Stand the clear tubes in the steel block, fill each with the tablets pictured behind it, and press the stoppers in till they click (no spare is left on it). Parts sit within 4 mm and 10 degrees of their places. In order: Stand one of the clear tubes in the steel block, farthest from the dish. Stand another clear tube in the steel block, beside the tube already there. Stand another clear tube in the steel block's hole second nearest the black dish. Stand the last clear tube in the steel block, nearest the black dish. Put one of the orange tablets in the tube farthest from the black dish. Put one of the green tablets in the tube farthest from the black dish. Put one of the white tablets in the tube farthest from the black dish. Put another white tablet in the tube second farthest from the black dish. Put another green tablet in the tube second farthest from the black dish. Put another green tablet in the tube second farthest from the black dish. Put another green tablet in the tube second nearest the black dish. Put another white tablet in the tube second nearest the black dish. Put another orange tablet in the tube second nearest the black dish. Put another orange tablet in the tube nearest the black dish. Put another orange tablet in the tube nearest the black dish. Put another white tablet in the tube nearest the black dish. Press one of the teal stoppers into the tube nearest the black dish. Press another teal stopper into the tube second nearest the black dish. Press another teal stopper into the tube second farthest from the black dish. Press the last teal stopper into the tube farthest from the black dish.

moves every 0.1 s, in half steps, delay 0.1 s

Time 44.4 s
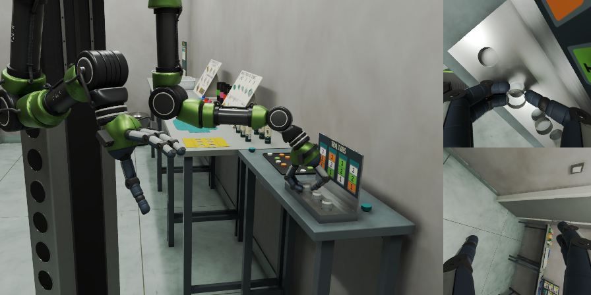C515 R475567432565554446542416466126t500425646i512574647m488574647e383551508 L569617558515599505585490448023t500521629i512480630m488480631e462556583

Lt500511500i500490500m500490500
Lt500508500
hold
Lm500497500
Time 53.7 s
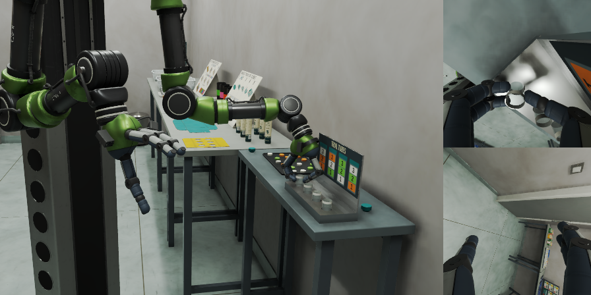C515 R475566432565554446542416466126t500425646i512574647m488574647e383551508 L566617574493599490580500440017t500517629i512482630m488483630e470555583

L498502500
hold
hold
Lt500498499i500503498m500502499
L498498500t500499500i500501500m500501500
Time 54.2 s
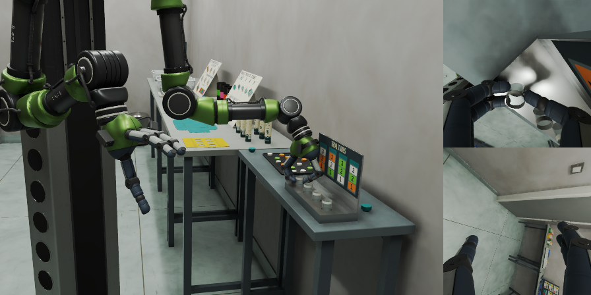C515 R475566432565554446542416466126t500425646i512574647m488574647e383551508 L566617574493599490580500440017t500517629i512482630m488483630e470555583

Lt500502500i500498500m500498500
Lt500503500i500497500m500497500
Lt500504500i500496500m500496500
L498498500t500506500i500495500m500494500
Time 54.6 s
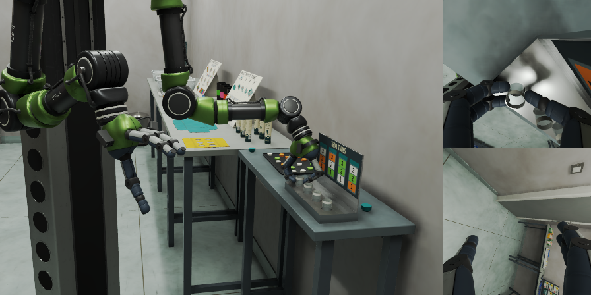C515 R475566432565554446542416466126t500425646i512574647m488574647e383551508 L566617574493599490580500440022t500520629i512480631m488481630e470555583

hold
hold
hold
hold
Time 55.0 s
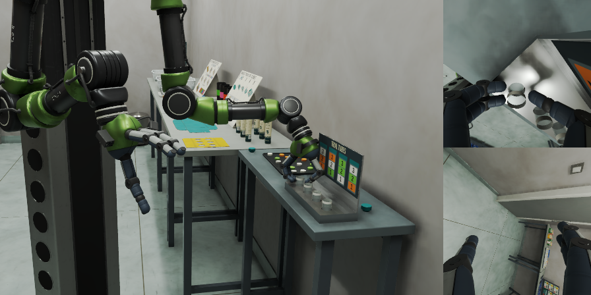C515 R475566432565554446542416466126t500425646i512574647m488574647e383551508 L566617574493599490580500440032t500525629i512476631m488476631e470555583

L498492500
L498478500
L498464500
L498456500
L491450516500500498500
